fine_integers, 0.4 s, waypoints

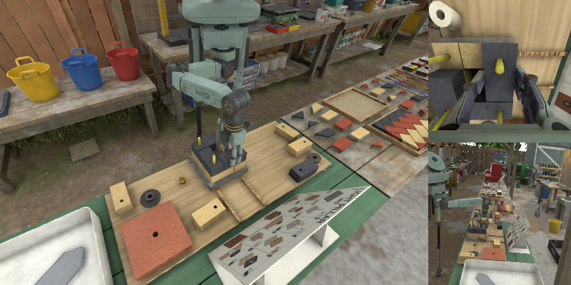R 793 -46 127, 0 0 -100, 91 41 0, 54. Base. Camera 1303 -182 715, -70 9 -70, 12 99 1
79281,-4642,12726,-17019,-26399,-79,5359,0,0,0

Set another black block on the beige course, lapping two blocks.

79290,-4640,12723,-17068,-26426,-15,6857,-34,49,0
